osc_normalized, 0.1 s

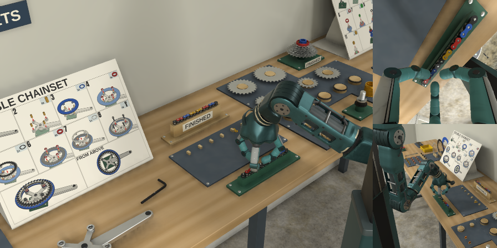R 182 290 45, 0 0 -100, -67 -74 0, 22, tips 0 -19 136, 17 10 136, -16 9 136. Base. Camera -808 364 843, 82 9 -56, 9 -100 -3

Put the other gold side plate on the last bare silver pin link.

[0.007, 0.001, 0.000, 0.000, 0.000, -0.028, 0.70, 0.000, 0.000, 0.000, 0.000, 0.000, 0.000, 0.000, 0.000, 0.000, 0.000, 0.000, 0.000]
